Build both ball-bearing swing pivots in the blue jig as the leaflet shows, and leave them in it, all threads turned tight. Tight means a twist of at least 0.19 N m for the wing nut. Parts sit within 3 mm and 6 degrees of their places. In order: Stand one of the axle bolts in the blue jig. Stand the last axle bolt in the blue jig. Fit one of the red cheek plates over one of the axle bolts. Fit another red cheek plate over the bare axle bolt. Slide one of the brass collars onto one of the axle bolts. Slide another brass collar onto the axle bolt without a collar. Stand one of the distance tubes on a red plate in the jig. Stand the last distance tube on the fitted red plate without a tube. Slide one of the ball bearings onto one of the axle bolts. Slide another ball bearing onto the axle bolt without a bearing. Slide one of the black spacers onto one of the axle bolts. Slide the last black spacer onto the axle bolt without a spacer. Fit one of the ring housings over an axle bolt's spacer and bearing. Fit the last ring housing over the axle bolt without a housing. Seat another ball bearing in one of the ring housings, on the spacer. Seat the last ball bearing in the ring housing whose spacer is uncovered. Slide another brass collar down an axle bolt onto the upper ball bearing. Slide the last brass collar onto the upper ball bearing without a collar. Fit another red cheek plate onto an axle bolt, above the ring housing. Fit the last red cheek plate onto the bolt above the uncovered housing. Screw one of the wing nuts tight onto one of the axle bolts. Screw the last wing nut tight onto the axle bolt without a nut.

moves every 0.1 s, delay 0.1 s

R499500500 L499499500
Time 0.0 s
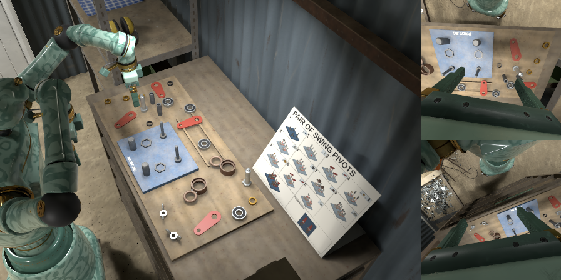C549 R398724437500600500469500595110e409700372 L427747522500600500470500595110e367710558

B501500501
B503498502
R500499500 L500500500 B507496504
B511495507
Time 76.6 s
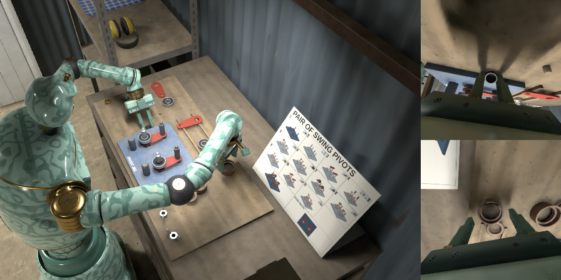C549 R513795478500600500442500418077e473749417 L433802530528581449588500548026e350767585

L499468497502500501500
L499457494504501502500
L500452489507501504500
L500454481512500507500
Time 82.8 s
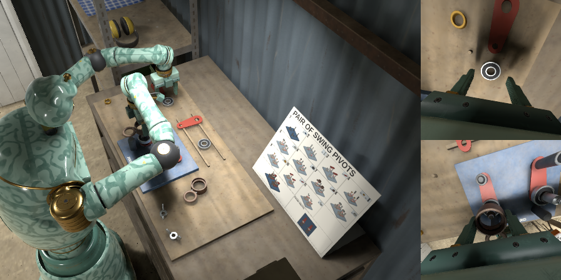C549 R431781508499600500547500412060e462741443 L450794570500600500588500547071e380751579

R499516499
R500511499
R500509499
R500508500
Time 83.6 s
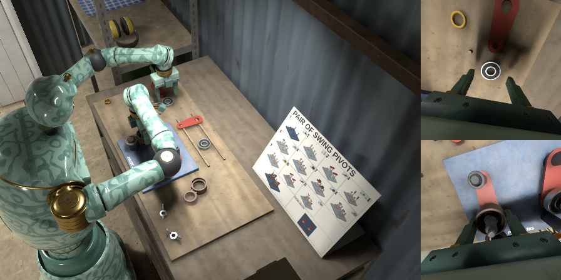C549 R431792508499600500547500412060e462750443 L450793570500600500588500547071e380751579

hold
R499501499500500500512
hold
hold
R500499500
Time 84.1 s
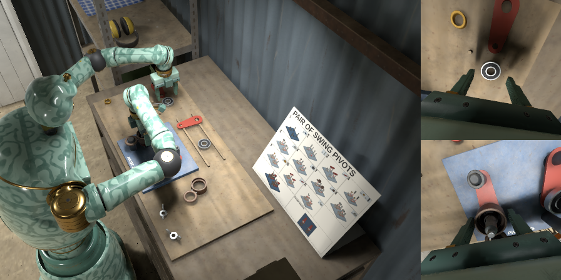C549 R431792508499600500547500412072e462750443 L450794570500600500588500547071e380751579

hold
hold
R499495499
R499488499
R501476499
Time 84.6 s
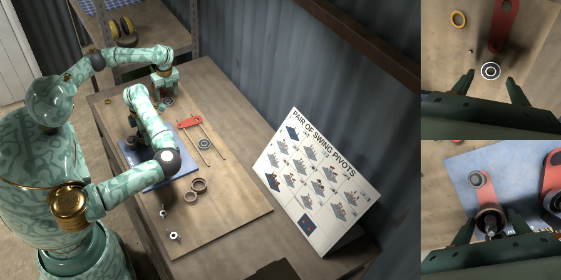C549 R431791507499600500547500412072e462749443 L450794570500600500588500547071e380751579

R503463497500499500500
R509459490500497500500
R519464480500494500500
R530473471500492500506
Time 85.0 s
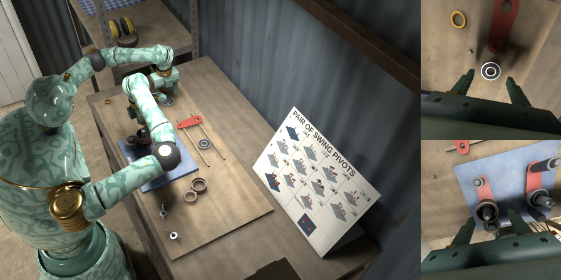C549 R434776505499600500550500413072e463740441 L450793570500600500588500547071e380751579

R538483464500490500500
R541492460500489500500e517495455
R542499458500488500500e515499453
R542504458500488500500e512501451
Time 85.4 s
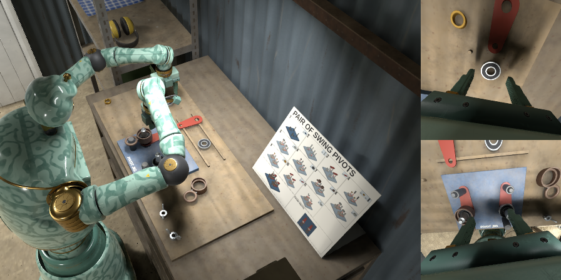C549 R451770489499600501562501422078e470734424 L450794570500600500588500547071e380751579

R542507458499488500500e508501453
R542511459499489499500e505504454
R541515460500489499500
R538520462500490500500
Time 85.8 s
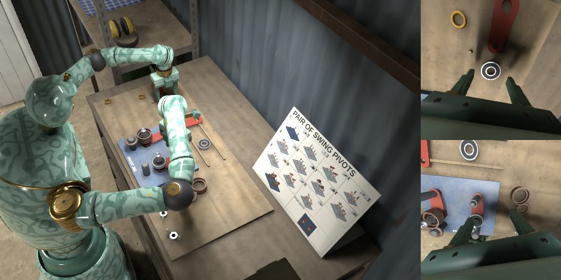C549 R469774472500600501575501434078e474735403 L450793570500600500588500547071e380751579

R533523466499491500500
R527528473499493499500
R520534481500495499500
R512533487500497500500
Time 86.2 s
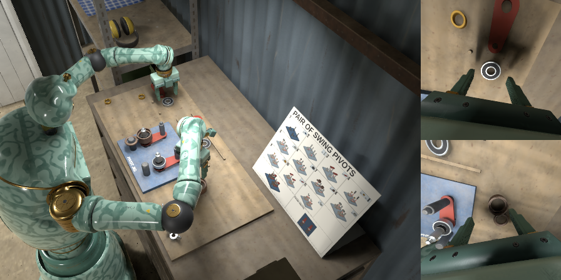C549 R483785459500600500583501444078e474739388 L450793570500600500588500547071e380751579

R505525493500498500500
R501514498
R500505500
hold
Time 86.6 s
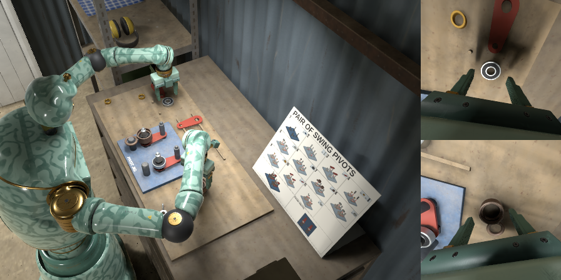C549 R485794457499600501584501446078e474746385 L450793570500600500588500547071e380751579

hold
hold
R499509499500501500500
R499518499
R500521499500501500500
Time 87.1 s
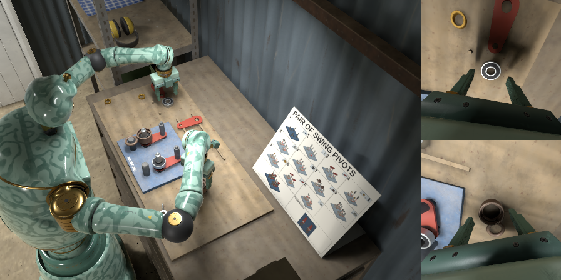C549 R485796457500600501584501445078e474746384 L450793570500600500588500547071e380751579

R500518500
R499511500
R499503500500500500460
R499500499500500500460
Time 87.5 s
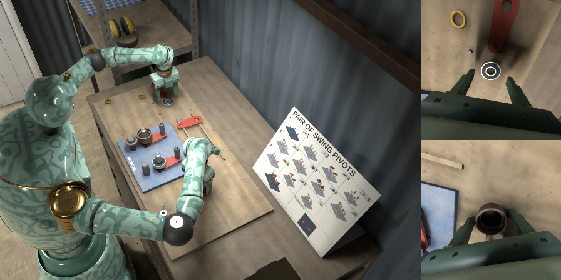C549 R485803457499600500583501444078e474751384 L450794570500600500588500547071e380751579

R499499500500500500460
R499499500500500500490
R499498500500500500490
R499492500500500499490
R499483500
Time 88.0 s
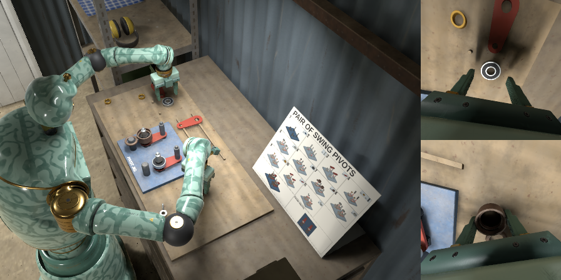C549 R485803457499600500583501444060e474751384 L450794570500600500588500547071e380751579

R496470502500502500500
R491458504500503501500
R484454508500505500500
R476456513500508500500
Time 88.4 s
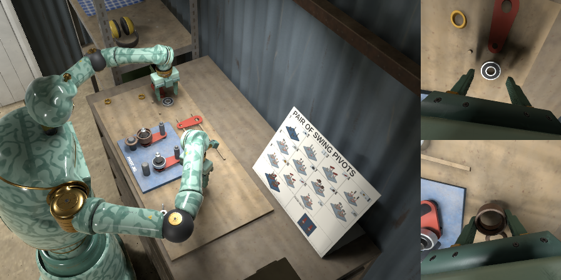C549 R484792457500600501582501442060e474744385 L450793570500600500588500547071e380751579

R468462518500512500500
R461467522499515500500
R455474525499516500500e502494532
R452482527500517501500e501499537
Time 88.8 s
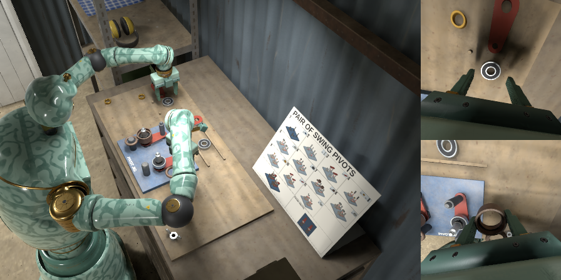C549 R471776464500600500571500429060e474736393 L450793570500600500588500547071e380751579

R453491526500517501500
R459498522500515500500
R473507514500509500500
R487511507500504501500
